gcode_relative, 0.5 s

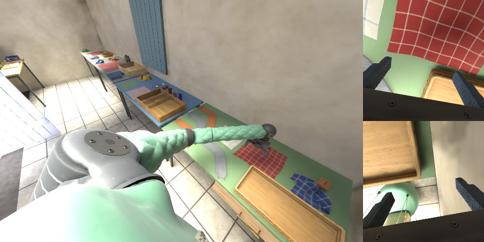R 529 -468 926, 0 0 -100, 0 -100 0, 110. L 845 41 931, 0 1 -100, 0 -100 -1, 110. Base. Head 45 42. Camera 119 49 1682, 52 53 -67, 71 -71 -1

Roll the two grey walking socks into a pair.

T1 G91 G1 X0.5 Y2.0 Z0.7 A-0.1 B0.1 C0.0 S110.0
T2 G91 G1 X0.5 Y2.0 Z-0.6
M100 (base) 32.7 89.9 0.0
